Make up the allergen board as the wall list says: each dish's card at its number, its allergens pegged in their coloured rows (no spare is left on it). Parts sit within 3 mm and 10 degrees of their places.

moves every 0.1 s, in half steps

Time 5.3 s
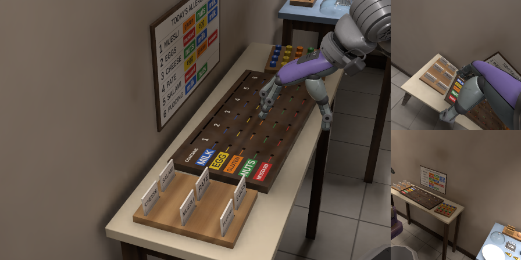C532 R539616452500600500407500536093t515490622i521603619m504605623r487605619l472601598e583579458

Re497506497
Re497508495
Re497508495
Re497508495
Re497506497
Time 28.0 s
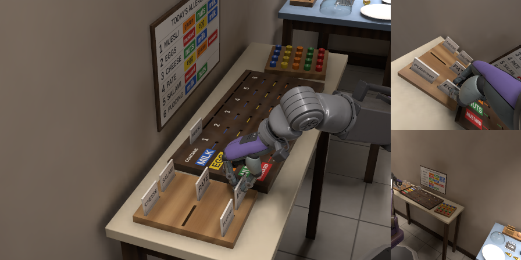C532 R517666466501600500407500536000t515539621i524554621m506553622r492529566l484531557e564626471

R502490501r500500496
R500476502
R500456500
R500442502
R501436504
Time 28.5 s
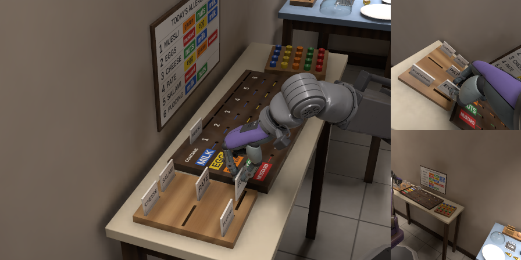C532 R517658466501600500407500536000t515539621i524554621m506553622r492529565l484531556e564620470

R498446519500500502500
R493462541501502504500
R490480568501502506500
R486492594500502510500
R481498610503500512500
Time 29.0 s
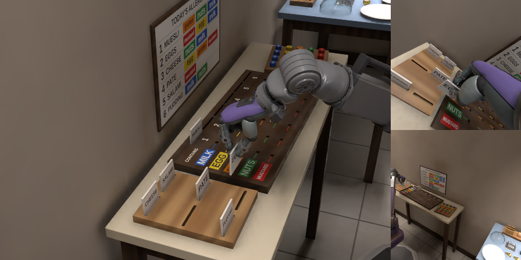C532 R514651480496600501407496537000t515539621i524554621m506553622r492529565l484531556e564614480

R481500616503502512500
R481500616503502512500
R483498615503502512500
R481498618503502512500
R481498618505502511500
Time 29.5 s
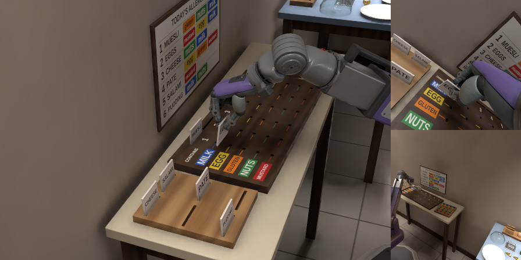C532 R509651505488599503408488537000t515539621i524554621m506553622r492529565l484531556e564617502

R481500616505502513500
R481500616503502514500
R481500616503502514500
R483498609503502512500
R486500594504502509500
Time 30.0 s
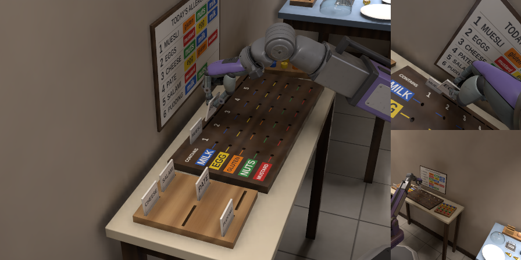C532 R504652534478597505410477538000t515539621i524554621m506553622r492529565l484531556e564621523

R489504575504502507500
R492518551501502506500
R497536532501502504500
R499548515
R501544506
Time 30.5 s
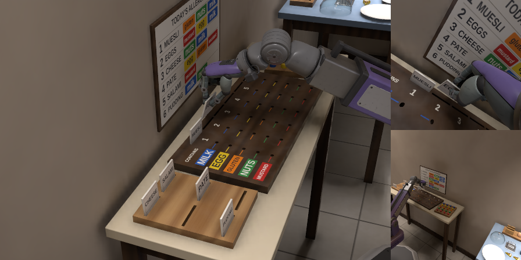C532 R502659544475597507412474539000t515539621i524554621m506553622r492529565l484531556e563627532

R500532502
R502516501
hold
hold
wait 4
R502504500
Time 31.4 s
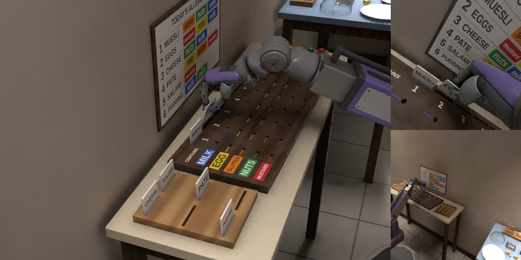C532 R502662544475596507412474539000t515539621i524554621m506553622r492529565l484531556e564631532

R504508499
R506510499
hold
R506502501
R507502502
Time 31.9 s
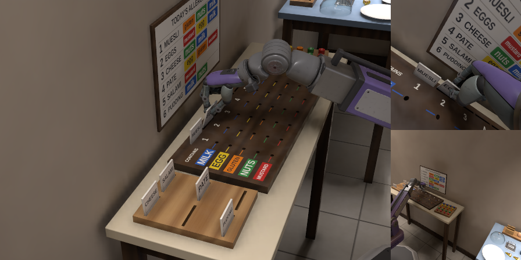C532 R503664543475596507412474539000t515539621i524554621m506553622r492529565l484531556e564633531

R507502502500500498500
R503502503499500494500
R497502505497500488500
R491504504498498482500
R486508503496498476500
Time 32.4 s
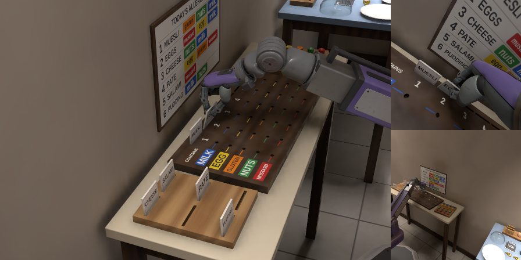C532 R502665544483598506409482538000t515539621i524554621m506553622r492529565l484531556e562631532

R486512501496500474500
R490512502495500479500
R494508501497500486500t500511496i498494498l500500501
R499504502
hold
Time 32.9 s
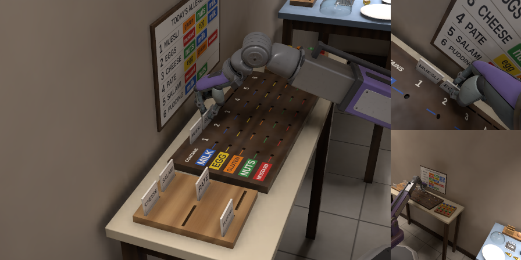C532 R501668544496600503408495539000t515539622i523553621m506553622r492529565l483531556e553629533

hold
R500498502t500508497i499495498m500496498
R500496502t500503499i500498499m500499499r500500499l500500501
Rt500499500i500501500m500501500r500500501l501500500
Rr500500501l501500500
Rt500499500m500501500r500500499l501500500
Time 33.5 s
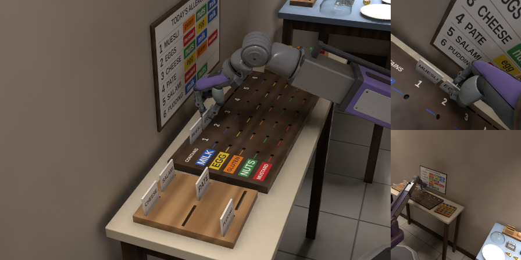C532 R500668544496600503408495539003t515537622i523555621m506554622r492529566l483531556e553628534

Rt500499500i500501501m500501500r500500499l499500500
R502494501t500497500i500503501m500503500l499500500
R502488501t500494500i500507501m500508500r500500503l500499504
R502474501t500491500i500511501m500512500r500501507l500500508
R502462500t501490500i501512501m500512500r500501506l500500508
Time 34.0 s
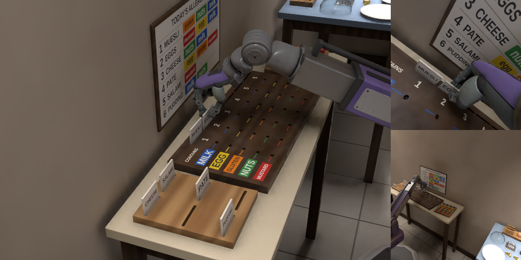C532 R500666544496600503408495539016t514531622i523562623m506562622r492529568l483530559e553627534

R498458490l500501508
R492460475r499501503l500501504
R481472449t500499500i500502500m500502500r499501503l500501503
R473484422500498498500r499501503l500501502
R464494402r500501503l500501502
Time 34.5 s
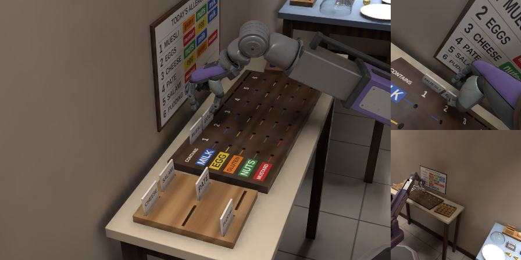C532 R498658537496600503408495539031t515524622i524570623m506570622r491531574l482531566e549620526

R459496391498498499500l500501502
R458498387r500500502l500501502
R460498386498498499500l500500503
R460498388498498499500r500500501l500500502
R458498387
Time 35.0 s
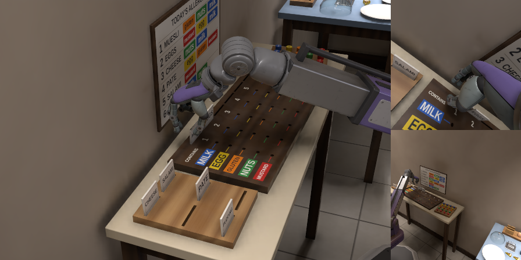C532 R487658508498600502407497537031t515525622i524570623m506571622r491531578l482532570e538619504

R458498387498500499500
R458498387498498499500
R458498389
R458496389498498499500
R461498392
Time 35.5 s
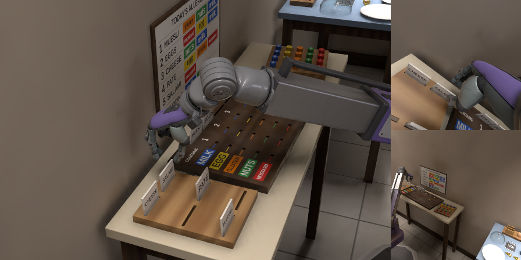C532 R477658481499600501407499537031t515525622i524570623m506571622r491531578l482532570e527617481

R463498400
R471504416498498500500
R479506439
R487508464
R493506481498500500500
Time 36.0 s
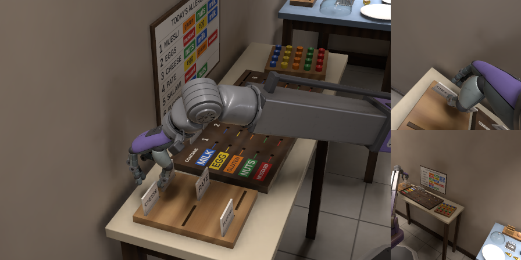C532 R470659463500600501407500536031t515525622i524570623m506571622r491531578l482532570e519618465

R498504492
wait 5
R502498501
hold
hold
R503502503t500503500i500495500m500498500
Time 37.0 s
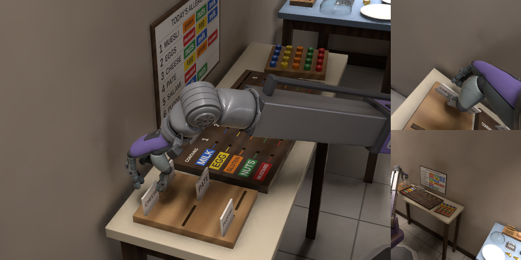C532 R470660462500600500407500536031t515525622i524570623m506571622r491531578l482532570e519619465

R503508503t500505500i500494500m500496500
R501518504i500494500
R501524504t500504500i500493499m500496500
R501526504t500504500i500494499m500496500
R502524501t500504500i500495499m500496500
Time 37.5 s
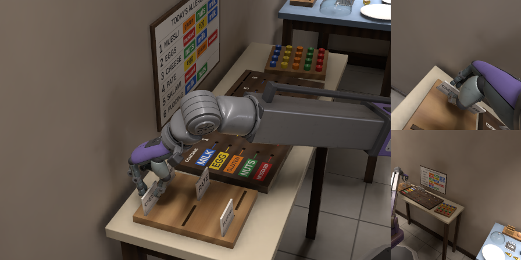C532 R470666462500600500407500536016t515531622i524560622m506565622r491531578l482532570e519623465

R502516501t500504500m500496500
R502510501t500504500m500496500
R502502501t500504500m500496500
Rt500504500m500496500
Rt500504500m500496500
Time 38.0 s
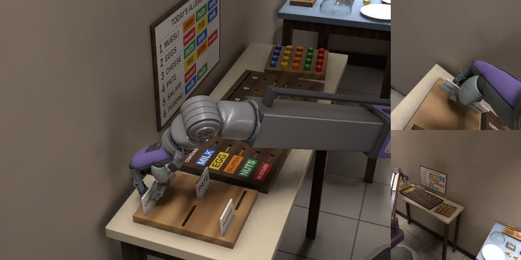C532 R470668462500600500407500536007t516537622i524559622m506559622r491531578l482532570e519625465

Rt499504500i500505501m500496500
Rt499504500m500496500
Rt500504500i500504501m500496500
Rt500503499i500499500m500499500r500500499
Rt501508496i499496499m500497498r500499497l501500499
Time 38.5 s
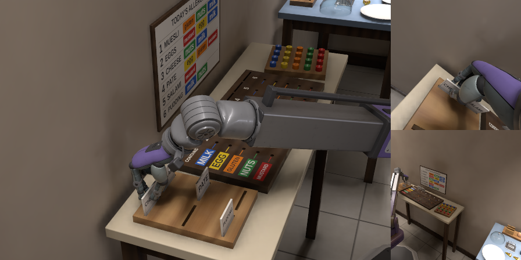C532 R470668462500600500407500536004t515540622i524562623m506556623r491531578l482532570e519625465

Rt502512494i499493498m500494496r500499496l502499496
Rr500499496
Rt501510496m499492496r500499496l502499496
Rr500499496l501499496
Ri500498500r500499496l501499496
